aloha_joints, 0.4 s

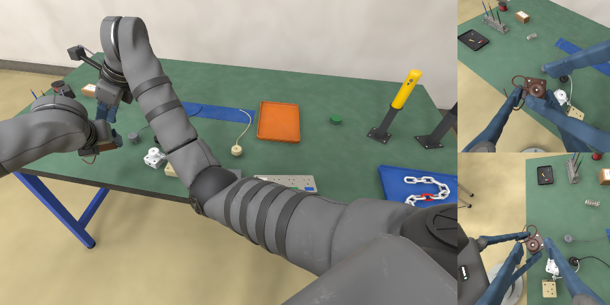R joints 53 -13 -4 79 141 141 -89, 677 -8 194, 29 41 -87, 82 -58 0, 48. L joints 83 23 -91 95 70 -81 -91, 671 9 142, 62 -16 -77, -25 -97 0, 49. Camera 90 -40 607, 60 -34 -72, -50 -87 0
[1.451, 0.402, -1.585, 1.665, 1.226, -1.407, -1.583, 0.40, 0.927, -0.235, -0.069, 1.373, 2.468, 2.457, -1.545, 0.39]

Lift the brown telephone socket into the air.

[1.440, 0.440, -1.564, 1.644, 1.239, -1.263, -1.826, 0.30, 0.928, -0.235, -0.069, 1.370, 2.468, 2.457, -1.545, 0.39]
